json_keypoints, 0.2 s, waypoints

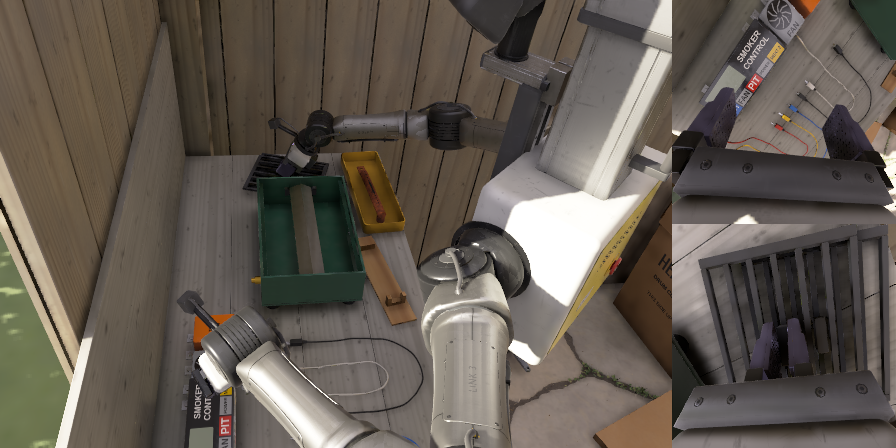R 740 -96 48, 44 28 -85, 53 -85 0, 12. L 238 483 249, 40 -23 -89, -20 -97 16, 94. Base. Camera -161 768 965, 47 -58 -66, -74 -67 6
{"right": {"points": [686.3, -130.0, 150.3, 731.1, -82.9, 48.2, 748.1, -109.9, 48.2]}, "left": {"points": [189.7, 510.2, 355.3, 226.2, 427.6, 257.9, 249.0, 537.8, 239.7]}, "base": [0.0, 0.0, 0.000]}

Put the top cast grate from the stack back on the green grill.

{"right": {"points": [687.7, -130.1, 203.2, 735.7, -88.0, 101.2, 746.4, -104.9, 101.2]}, "left": {"points": [191.0, 509.9, 355.5, 227.6, 427.3, 258.1, 250.4, 537.6, 239.9]}}
